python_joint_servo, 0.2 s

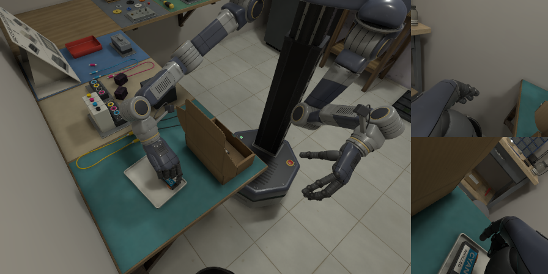R joints 12 71 -47 26 79 -77 -81, 671 -124 879, 9 -1 -100, 16 99 1, 49, tips 15 3 125, 15 90 125, 6 44 74, -10 40 66, -22 39 59. L joints -17 26 55 116 30 -97 16, 499 234 993, 33 -71 -62, -90 -43 0, 96, tips 15 12 123, 21 -106 124, 4 -106 125, -13 -107 122, -28 -104 102. Torso joints 563. Base. Camera 930 191 1562, -52 -35 -78, -57 82 1
right.servo_j([0.216, 1.244, -0.819, 0.459, 1.385, -1.336, -1.406])
right.gripper.move(0.049)
right.move_thumb(0.015, 0.003, 0.125)
right.move_index(0.015, 0.090, 0.125)
right.move_middle(0.006, 0.044, 0.074)
right.move_ring(-0.010, 0.040, 0.066)
right.move_little(-0.022, 0.039, 0.059)
left.servo_j([-0.297, 0.457, 0.952, 2.028, 0.521, -1.688, 0.280])
left.gripper.move(0.096)
left.move_thumb(0.015, 0.012, 0.123)
left.move_index(0.021, -0.106, 0.124)
left.move_middle(0.004, -0.106, 0.125)
left.move_ring(-0.013, -0.107, 0.122)
left.move_little(-0.028, -0.104, 0.102)
torso.move(0.563)
base.move(0.000, 0.000, 0.000)

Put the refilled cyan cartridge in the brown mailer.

right.servo_j([0.194, 1.230, -0.808, 0.399, 1.387, -1.305, -1.462])
right.move_middle(0.006, 0.043, 0.074)
right.move_little(-0.021, 0.039, 0.060)
